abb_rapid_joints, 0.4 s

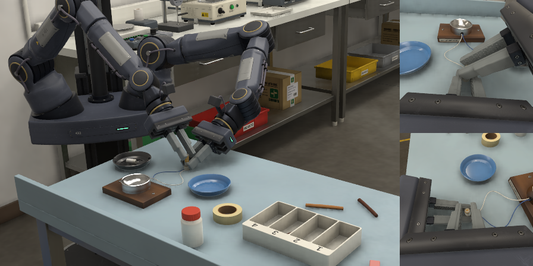R joints -47 67 -17 73 136 -9 50, 610 207 44, 63 36 -68, 50 -87 0, 16. L joints -126 -64 -124 83 -6 36 92, 609 211 17, 44 -77 -47, -87 -50 0, 16. Torso joints 509. Camera 2027 35 627, -93 14 -35, 16 98 -5
T_ROB_R: MoveAbsJ [-47.1,66.8,-16.7,73.5,135.6,-9.4,50.0], vmax, fine, tool0;
T_ROB_R: g_MoveTo 16.0;
T_ROB_L: MoveAbsJ [-125.5,-63.8,-124.3,83.3,-6.2,36.1,92.1], vmax, fine, tool0;
T_ROB_L: g_MoveTo 15.6;
Set_torso [508.9];

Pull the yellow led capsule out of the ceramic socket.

T_ROB_R: MoveAbsJ [-46.7,66.7,-16.3,73.4,135.4,-9.5,49.6], vmax, fine, tool0;
T_ROB_R: g_MoveTo 0.0;
T_ROB_L: g_MoveTo 0.0;
